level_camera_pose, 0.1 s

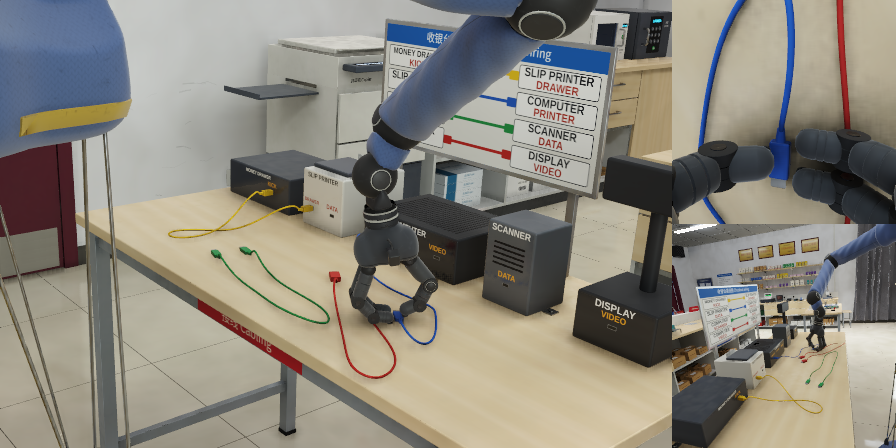R 131 620 1394, 20 98 2, -98 20 -7, 13, tips 0 -18 157, 15 17 160, -15 17 160. Base. Camera 1426, 1 31 95, 100 -4 0
R533655599520598502402520493013t500500500i500500500m500500500 B500500500

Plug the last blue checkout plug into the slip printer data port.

R533656598520598502402520493017t500496504i500501501
